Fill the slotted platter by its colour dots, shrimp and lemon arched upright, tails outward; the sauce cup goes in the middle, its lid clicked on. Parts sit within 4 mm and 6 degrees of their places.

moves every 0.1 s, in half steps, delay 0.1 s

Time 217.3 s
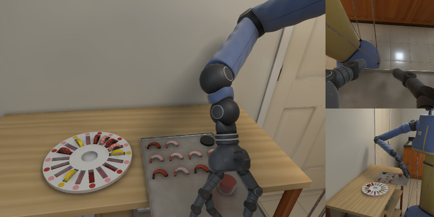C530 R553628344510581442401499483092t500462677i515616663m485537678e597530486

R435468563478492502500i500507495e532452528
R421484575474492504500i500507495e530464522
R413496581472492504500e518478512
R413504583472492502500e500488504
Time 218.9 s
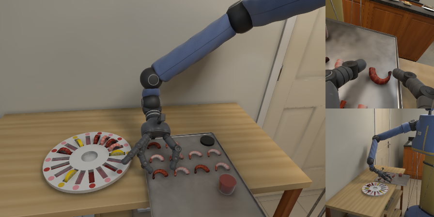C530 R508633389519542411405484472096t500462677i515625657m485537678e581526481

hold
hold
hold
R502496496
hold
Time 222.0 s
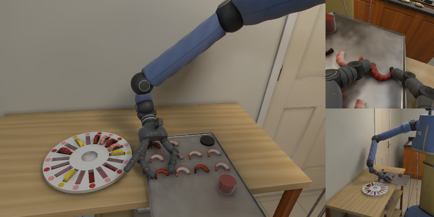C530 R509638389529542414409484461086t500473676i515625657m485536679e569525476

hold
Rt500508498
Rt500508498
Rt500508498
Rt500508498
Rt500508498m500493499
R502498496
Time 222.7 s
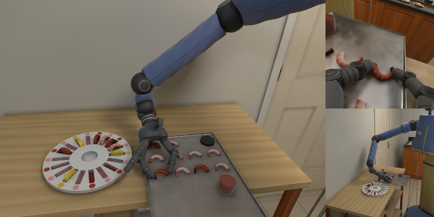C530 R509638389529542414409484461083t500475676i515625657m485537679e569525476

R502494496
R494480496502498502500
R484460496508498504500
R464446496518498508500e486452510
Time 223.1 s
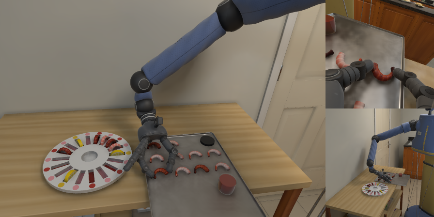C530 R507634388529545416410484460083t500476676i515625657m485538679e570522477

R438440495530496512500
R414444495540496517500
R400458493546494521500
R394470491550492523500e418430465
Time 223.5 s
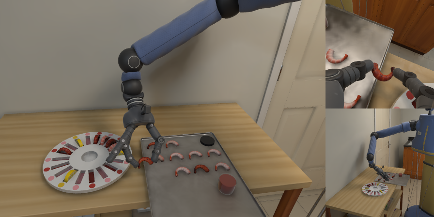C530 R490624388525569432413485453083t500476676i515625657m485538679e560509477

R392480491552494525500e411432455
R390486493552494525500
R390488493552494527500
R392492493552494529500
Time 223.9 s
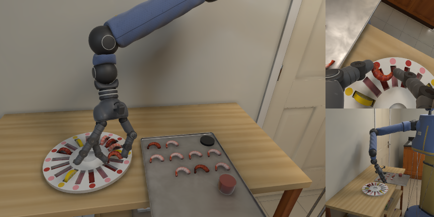C530 R468622388516590459417489445083t500476676i515625657m485538679e546498469

R392492491552494529500e409452417
R392498491552492529500e407458405
R392508491552492531500e411474395
R402520491548494529500
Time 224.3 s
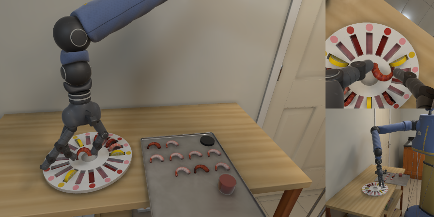C530 R444622388498600495422495437083t500476676i515625657m485538679e527488452

R414528493544496527500
R436528495532496520500
R464522496520496512500
R486512498510498506500
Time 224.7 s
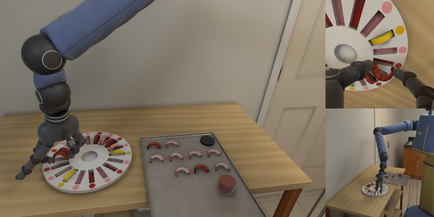C530 R426627388482596522425501434083t500476676i515625657m485538679e512489431

R498504498504500504500
R502500498
hold
hold
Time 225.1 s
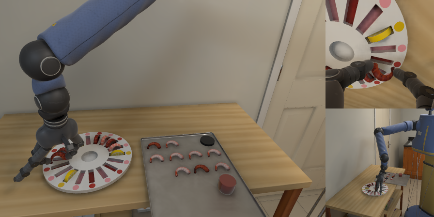C530 R425628388480595523425501434083t500476676i515625657m485538679e511489429

hold
hold
R502500498
hold
hold
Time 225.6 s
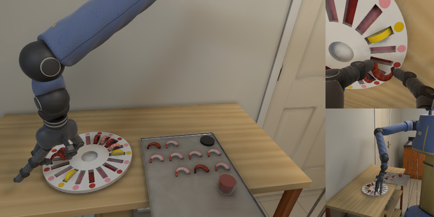C530 R425628388480595523425501434083t500476676i515625657m485538679e511490429

R502498500
R500504502
R498510504
R498518506
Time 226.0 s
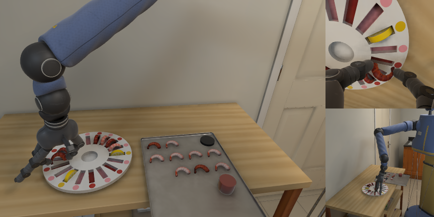C530 R425630389480595523425501434083t500476676i515625657m485538679e512491429

R498520508e500514496
R498514506500500502500
R498504500
hold
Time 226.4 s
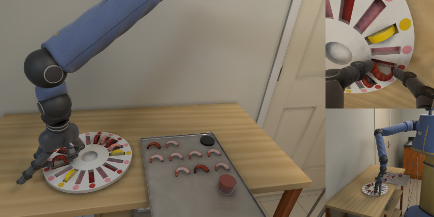C530 R424633391480595523425500434083t500476676i515625657m485538679e512492429

hold
hold
hold
R500496498
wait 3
R502494496
R502492496
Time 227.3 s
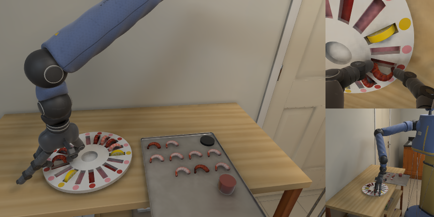C530 R424633391480595523425500434083t500476676i515625657m485538679e512492429

R502494496498500500500
R504498494
R502502496498500502500
hold
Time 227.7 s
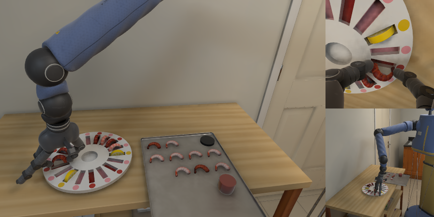C530 R425633390479595522425499434083t500476676i515625657m485538679e512492430

hold
hold
R500500498
hold
R500500500
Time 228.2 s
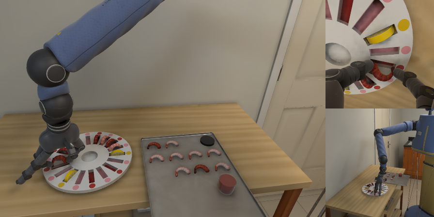C530 R424634390479595522425498434083t500476676i515625657m485538679e513493431

hold
R502500498
hold
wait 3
Rt500495500m500503499
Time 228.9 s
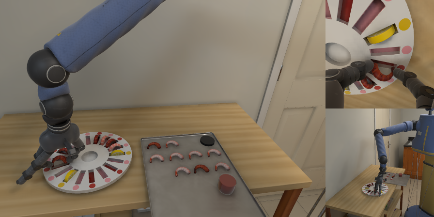C530 R424634391479595522425498434083t500477676i515625657m485538679e513493431

Rt500496499
Rm500503499
Rt500496499m500502499
Rt500495500m500500499
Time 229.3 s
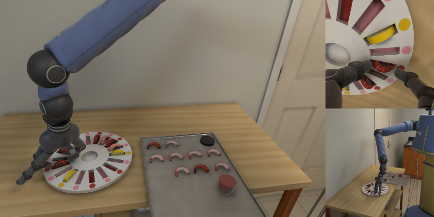C530 R424634390479595522425498434088t500472675i515625657m485542678e513493431

Rt500493501
Rt500492501m500499500
Rt500492501
Rt500493500
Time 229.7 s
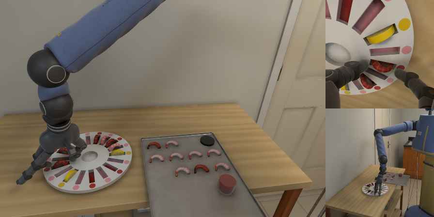C530 R424634390479595522425498434096t500464676i515625657m485541678e513493431

Rt500495500
Rt500498499
Rt500502499
R502496498t500506499
R506484498t500505500
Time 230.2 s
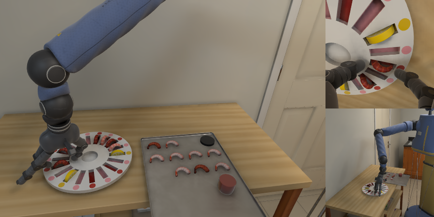C530 R424634391479595522425498434099t500461675i515625657m485541678e513493431

R514468498496502498500t500503500
R536456498486504492500
R562452503478506486500e537474562
R586458503470508480500t500499500e551482579
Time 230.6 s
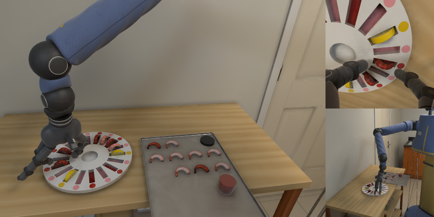C530 R428629390481597518424497435095t500466675i515625657m485541678e515490436

R604468503462508478500e569500593
R612480503458508475500t500499501e583518597
R616486505456510475500e589526593
R618500501454510475500e595542587
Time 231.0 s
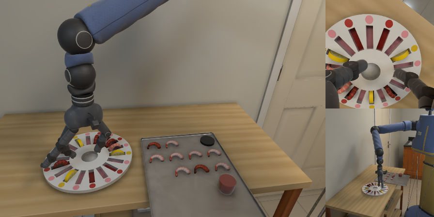C530 R449622391496600494420493441095t500465675i515625657m485541678e530487455

R616498501454510475500e597544581
R616500503454510477500e603548575
R618502503454510479500e607550569
R620502504452510479500e611552563
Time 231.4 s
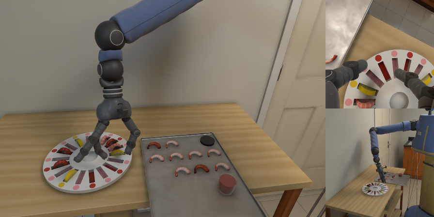C530 R474622391509592462414488450096t500465676i515625657m485541678e551496473

R620504504452510479500e609554553
R618508501452508481500e609556543
R616514501452508483500e608556535
R614524501454510483500e598560525
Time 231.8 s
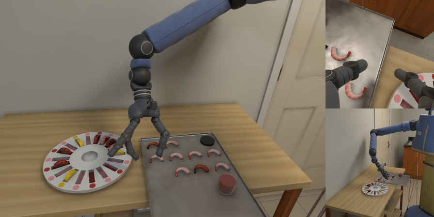C530 R500622391517573433409485461096t500465676i515625657m485541678e575506486

R606532501456510485500e586558515
R586538501464508488500
R558538501476504492500
R530530498488502496500
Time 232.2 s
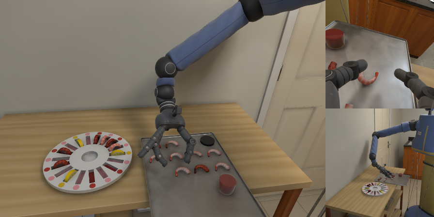C530 R522628391517548414405484472096t500465676i515625657m485541678e594517490

R512520496
R504510496498500500500
hold
hold
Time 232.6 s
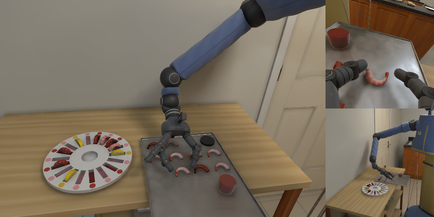C530 R526633391517542411405484474096t500465676i515625657m485541678e596522489

hold
Rm500496501
Rm500496501
Rm500496500
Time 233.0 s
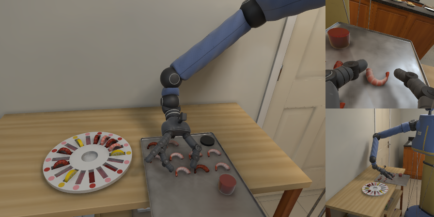C530 R526633391517542411405484474095t500465676i515625657m485538679e596522489

hold
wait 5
R500500498502496500500
R498502500502490500500
R498504500500490500500
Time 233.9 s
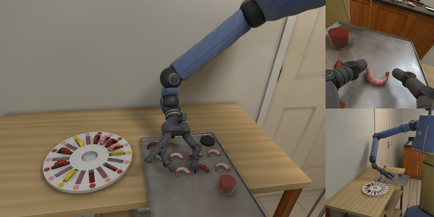C530 R526633391518542411405484473094t500464676i515625657m485536678e595521488

R498506496500494500500
R500508498
R502508498
R502508498
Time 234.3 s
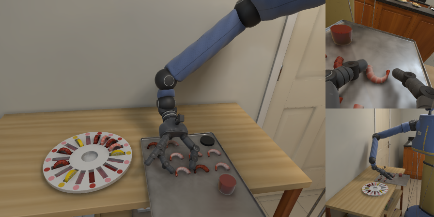C530 R525635391523542412407484468094t500464676i515625657m485536678e590521487

R502508496
R500506496
R500504496
hold
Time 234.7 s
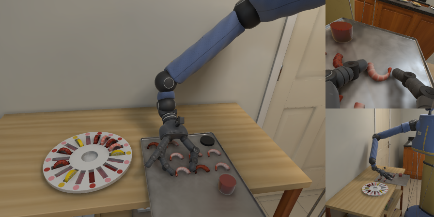C530 R525638391523542412407484468094t500464676i515625657m485536678e589523486

R502500498
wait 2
Rt500506500m500502500
Rm500495500
Rt500505500
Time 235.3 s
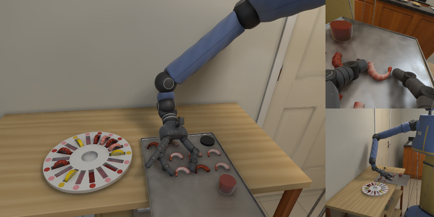C530 R525638391523542412407484468093t500466676i515625657m485537678e589523486

Rt500506500
Rt500506500m500494499
Rt500507499m500493499
Rt500508499
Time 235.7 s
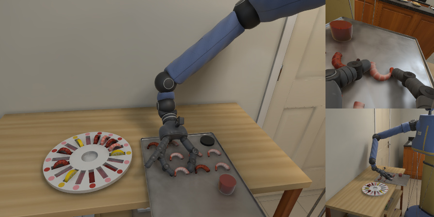C530 R525638391522542412407484468087t500472676i515625657m485536679e589523486

Rt500509498
hold
Rt500509498
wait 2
R500494496t500508498
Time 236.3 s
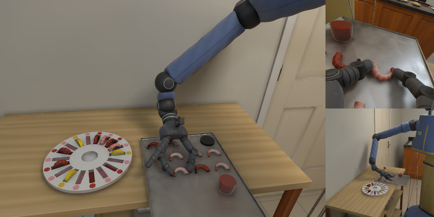C530 R525638391522542412407484468083t500476677i515625657m485537679e589523486

R498488496
R490470500506504500500
R480454506512512502500
R456444513522522504500e548466527
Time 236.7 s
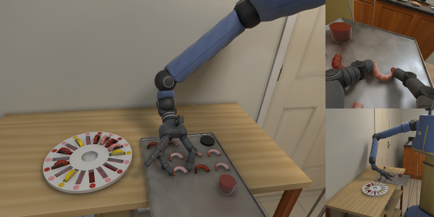C530 R524635392521544413406484469082t500477677i515625657m485538679e590521487

R432444521532532504500e550462527
R410452527540542505500e540464523
R402466527544546503500e520472512
R394474529546548499500e490476504
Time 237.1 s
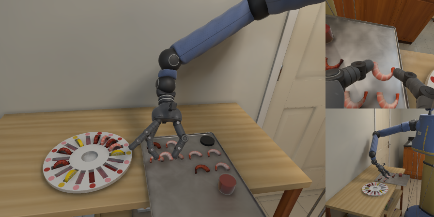C530 R510625397502563422402487487082t500477677i515625657m485538679e600514492

R392484529546550495500e460480493
R390488527548550489500e428482483
R390490527546548485500e396480469
R392492527544546483500e375478454
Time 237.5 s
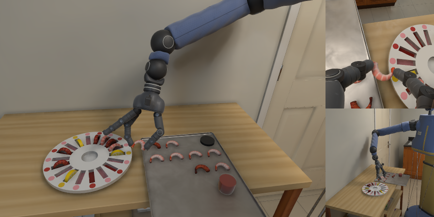C530 R483622405482587455403492523082t500477677i515625657m485538679e586508489

R396492525542546479500e363486440
R406494521538542476500e361492428
R412496519534538476500e363488418
R416498519530536476500e363484408
